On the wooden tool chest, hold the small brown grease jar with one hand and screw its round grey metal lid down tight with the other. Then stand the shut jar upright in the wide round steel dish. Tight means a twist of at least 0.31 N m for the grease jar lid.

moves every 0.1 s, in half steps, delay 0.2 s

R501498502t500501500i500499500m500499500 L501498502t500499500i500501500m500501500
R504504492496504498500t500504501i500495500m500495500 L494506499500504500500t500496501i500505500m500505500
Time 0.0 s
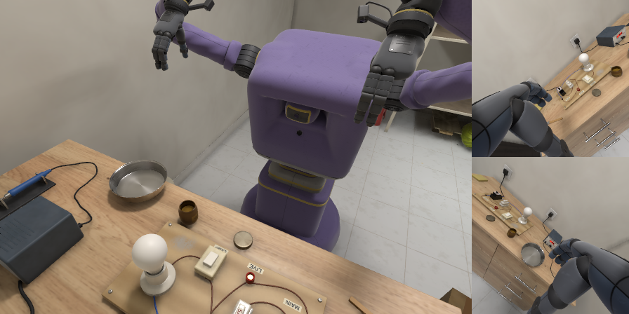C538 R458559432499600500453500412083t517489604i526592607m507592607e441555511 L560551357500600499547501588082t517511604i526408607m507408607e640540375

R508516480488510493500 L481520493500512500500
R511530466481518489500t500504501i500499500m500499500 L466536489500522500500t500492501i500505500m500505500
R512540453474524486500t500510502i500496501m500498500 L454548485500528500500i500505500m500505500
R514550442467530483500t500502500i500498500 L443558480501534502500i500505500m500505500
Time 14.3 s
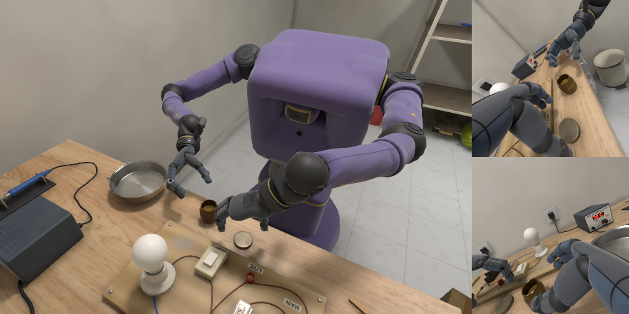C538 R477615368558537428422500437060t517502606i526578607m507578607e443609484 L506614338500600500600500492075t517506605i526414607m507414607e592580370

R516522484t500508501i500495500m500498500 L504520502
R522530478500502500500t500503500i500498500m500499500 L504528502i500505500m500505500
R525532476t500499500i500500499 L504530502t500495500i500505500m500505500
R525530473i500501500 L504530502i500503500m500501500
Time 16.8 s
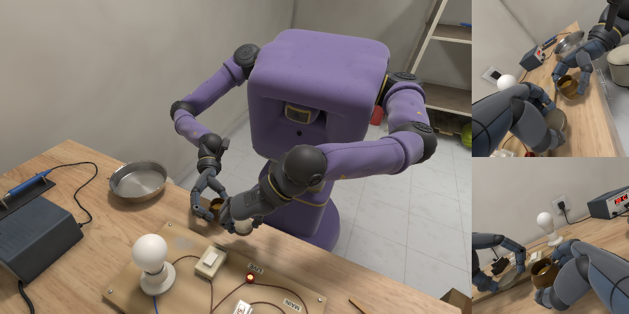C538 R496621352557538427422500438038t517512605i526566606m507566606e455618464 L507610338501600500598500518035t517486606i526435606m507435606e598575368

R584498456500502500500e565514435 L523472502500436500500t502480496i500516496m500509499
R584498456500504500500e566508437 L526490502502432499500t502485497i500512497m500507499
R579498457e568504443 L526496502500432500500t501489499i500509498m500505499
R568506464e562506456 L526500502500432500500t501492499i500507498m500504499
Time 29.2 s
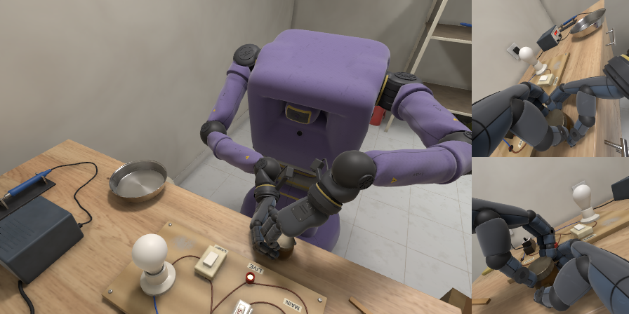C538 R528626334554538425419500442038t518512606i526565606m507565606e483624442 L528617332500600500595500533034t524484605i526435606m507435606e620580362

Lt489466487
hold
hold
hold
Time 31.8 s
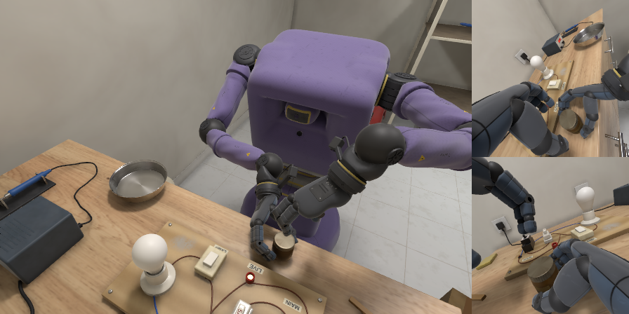C538 R528626334549554431418500442054t517505605i526575607m507575607e482618439 L542599331500600500591500542055t517495606i526425607m507425607e629572362

R501490502523498516500 L577476492500474500500
R500490500518500512500 L562478495499478498500
R501492502513500508500 L547484498499484498500
R499494503509500506500 L531490499500490500500
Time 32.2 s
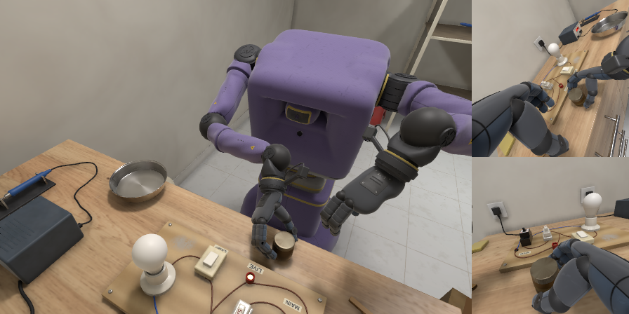C538 R528624334542569441419500442054t517505605i526575607m507575607e484611434 L557595329500600499581500558055t517495606i526425607m507425607e644570365

R498496504505500504500 L514492500
hold
hold
hold
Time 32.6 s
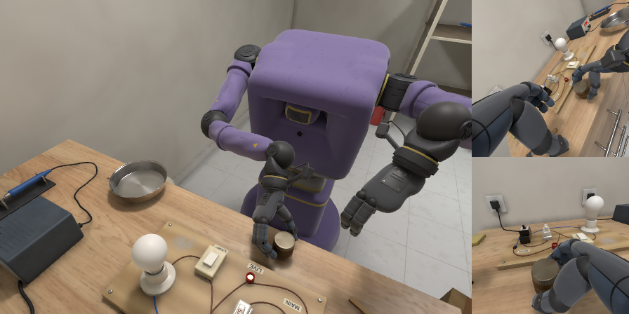C538 R528624334540572443419500442054t517505605i526575607m507575607e485609433 L560594329500600500580501561055t517495606i526425607m507425607e648570366

R501496502
hold
L498498504
hold
hold
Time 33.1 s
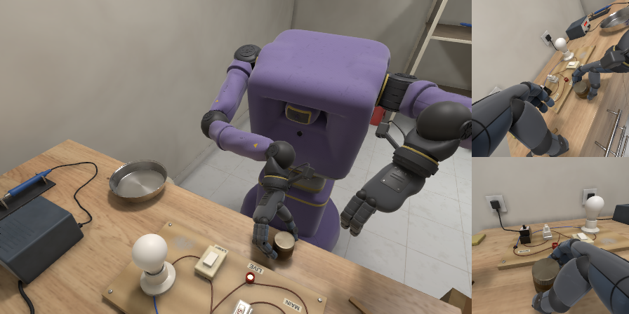C538 R528624334540572443419500442054t517505605i526575607m507575607e485609433 L560594329500600500580501560055t517495606i526425607m507425607e648570366

L498496504
hold
Rt500507500i500494500m500494500
Rt500513500i500488500m500488500
Ri500488500m500488500
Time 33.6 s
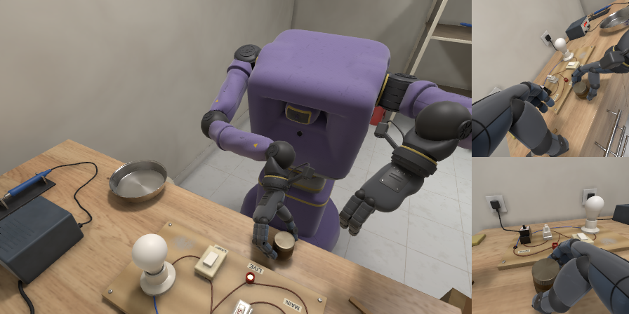C538 R528624334540572443419500442054t517505605i526575607m507575607e485609433 L560594329500600500580501560055t517495606i526425607m507425607e647570366

Rt500500501i500498500m500498500
Rt501513499i500493498m500498499
Rt502529493i500483494m500493497
R498494504t503539487i500476491m500488497
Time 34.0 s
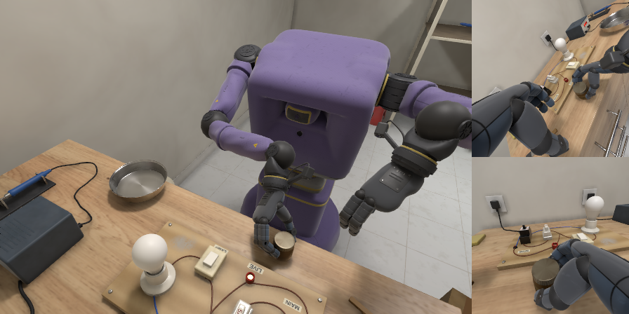C538 R528624334540572443419500442042t517510606i526568607m507568607e485609433 L560594329500600500580501560055t517495606i526425607m507425607e647570366

R493476507500502500500i500475491m500487497e493484497
R483454511498506501500t503538486i500471490m500483496
R475436517498512501500i500471489
R462430523500516500500
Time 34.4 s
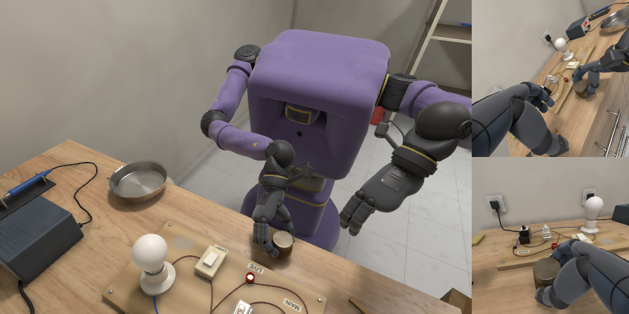C538 R527621335540572443418500443038t517515606i526568606m507568606e484606432 L560594329500600500580501560055t517495606i526425607m507425607e647570366

R441442534500518500500e465480512
R418464547500522500500e449492524
R401482554500526500500e444502535
R400492555500528500500e445508539
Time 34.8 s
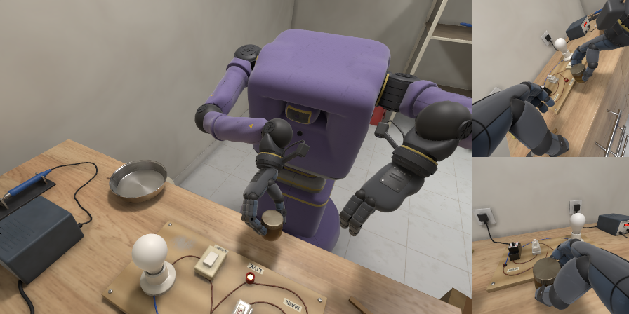C538 R516609340532572438411499454038t517514606i526567607m507567607e476603435 L560594329500600500580501560055t517495606i526425607m507425607e647570366

R396494557499528498500e445510544
R395496556500528500500e447510547
R395496556500528500500e452506547
R395496556500528500500e454504550
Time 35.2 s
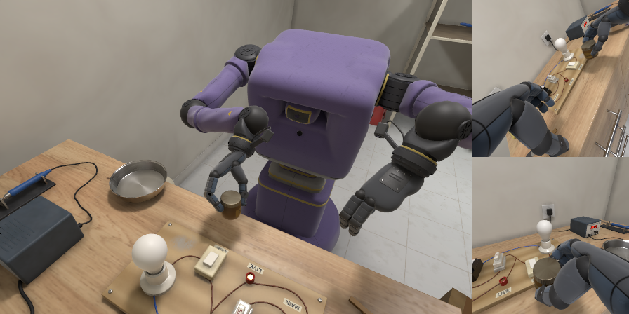C538 R491608353517572432403500475038t517514606i526567607m507567607e464604444 L560594329500600500580501560055t517495606i526425607m507425607e647570366

R398496556500526500500e457502551
R396496557500526500500e460500551
R395496556502528499500e463500549
R397496554500528500500e469498547
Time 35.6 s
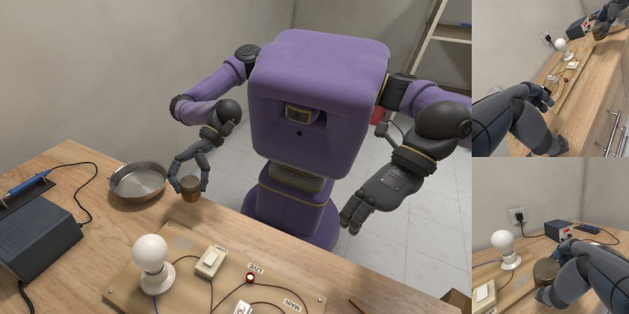C538 R467608364503571430400500495038t517514606i526567607m507567607e454605456 L560594329500600500580501560055t517495606i526425607m507425607e647570366

R405498552500526500500e472498545
R412500549500524500500e477498542
R427504539500520500500e483500533
R440510533500518500500e488502525
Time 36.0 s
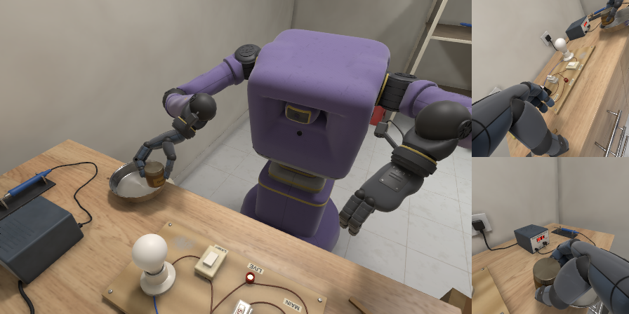C538 R448608374492572431401500512038t517514606i526567607m507567607e447604466 L560594329500600500580501560055t517495606i526425607m507425607e647570366

R456510524500514500500e492502517
R472506516500508500500
R487500509
R498498504500502500500
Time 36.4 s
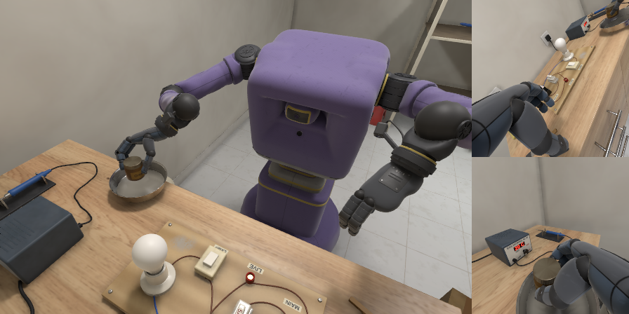C538 R436610379484572432403500524038t517514606i526567607m507567607e445605471 L560594329500600500580500560055t517495606i526425607m507425607e647570366

hold
hold
R501508502
R501522502
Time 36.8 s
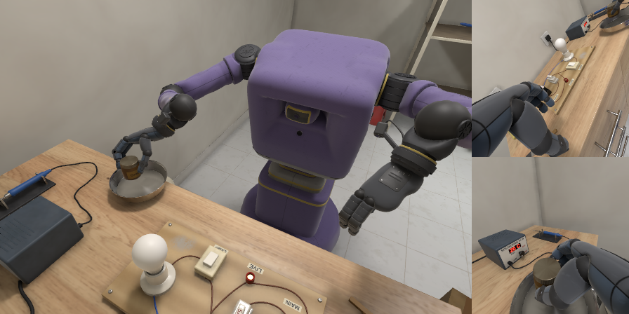C538 R435611380483572433403500525038t517514606i526567607m507567607e445605472 L560594329500600499580501560055t517495606i526425607m507425607e647570366

R499532503
R499534503
R501528502
R501522502
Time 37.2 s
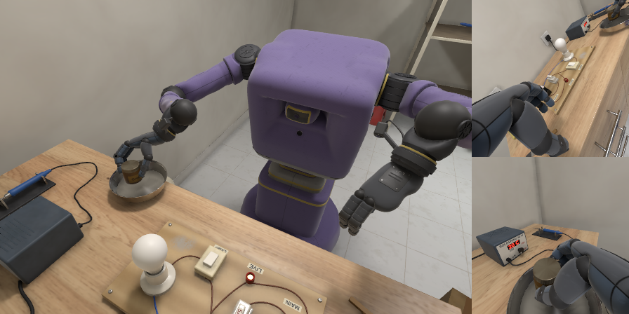C538 R435616380483572433403501525038t517514606i526567607m507567607e445608473 L560594329500600500580501560055t517495606i526425607m507425607e647570366

R501512502
R501506502
R501502502
hold
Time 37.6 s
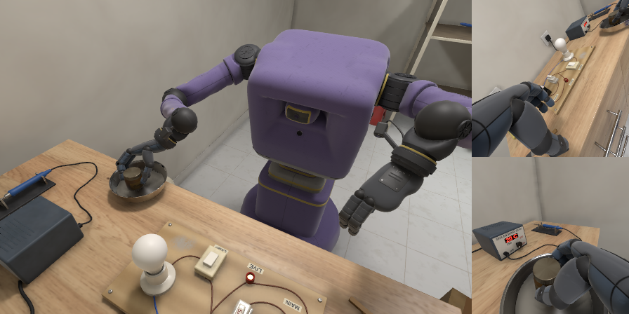C538 R435621380483572433403501525038t517514606i526567607m507567607e446610474 L560594329500600499580501560055t517495606i526425607m507425607e647570366

hold
Rt501521495i500485496m500492498
Rt499500500i500501500m500501500
Rt500498500i500502500m500502500
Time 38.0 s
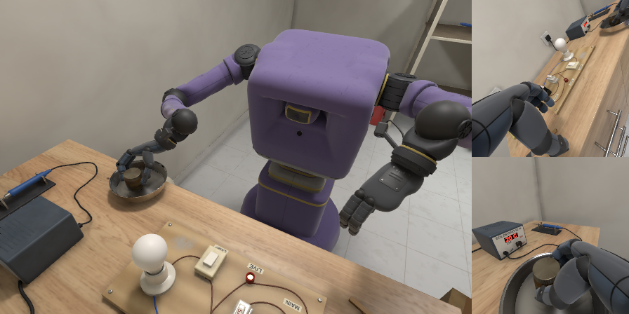C538 R435621380483572433403500525038t517514606i526567607m507567607e446610474 L560594329500600499580501560055t517495606i526425607m507425607e647570366

Rt500496500i500504500m500504500
Rt500489499i500510500m500510500
Rt500489499i500510500m500511500
Rt500494500i500504500m500505500
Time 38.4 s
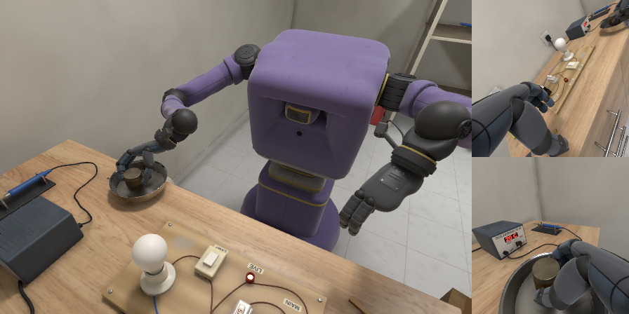C538 R435621380483572433403501525045t517510606i526571607m507571607e446610474 L560594329500600500580501560055t517495606i526425607m507425607e647570366

Rt500499500i500499500m500499500
R502484506t500502500
R503466512
R506446520t500502500e491476501
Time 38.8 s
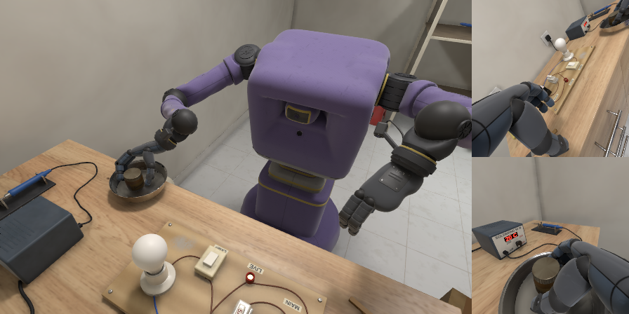C538 R435621380483572433403501525059t517503605i526577607m507577607e446610474 L560594329500600500580501560055t517495606i526425607m507425607e647570366

R511430527e488470501
R517426539e487472506
R528436553e488478515
R533448560
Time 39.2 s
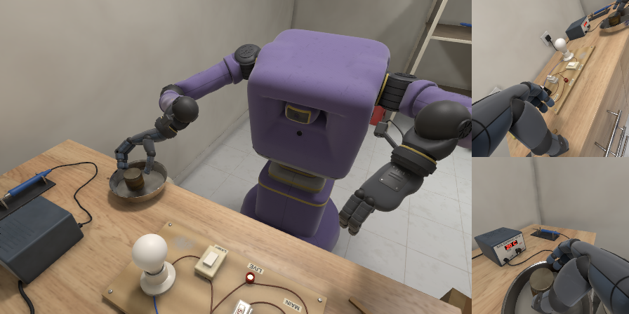C538 R437609385483572432403501525056t517505605i526576607m507576607e443604475 L560594329500600499580501560055t517495606i526425607m507425607e647570366

R531460557
R523474545
R517482532
R512486521
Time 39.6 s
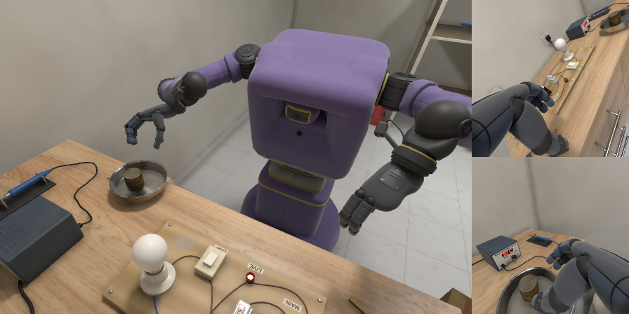C538 R443599396483572432403501525056t517505605i526576607m507576607e441601479 L560594329500600499580501560055t517495606i526425607m507425607e647570366

hold
hold
hold
hold
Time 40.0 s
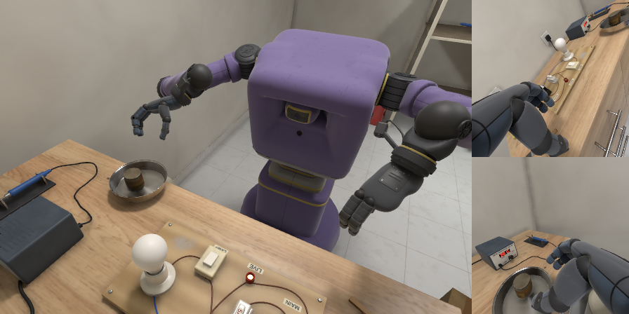C538 R444598400483572432403501525056t517505605i526576607m507576607e441601480 L560594329500600500580501560055t517495606i526425607m507425607e647570366

hold
hold
hold
hold
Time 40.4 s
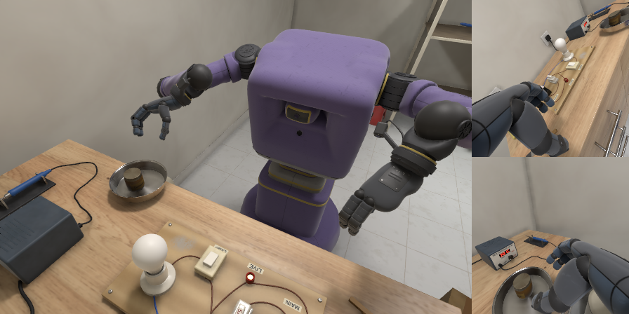C538 R444598400483572433403501525056t517505605i526576607m507576607e441601480 L560594329500600499580501560055t517495606i526425607m507425607e647570366

hold
hold
hold
hold
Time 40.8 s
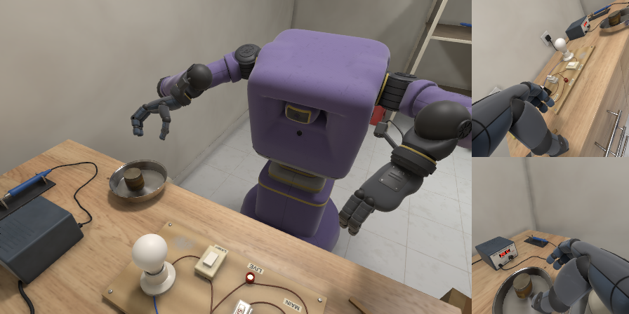C538 R444598400483572433403501525056t517505605i526576607m507576607e441601480 L560594329500600499580501560055t517495606i526425607m507425607e647570366

done
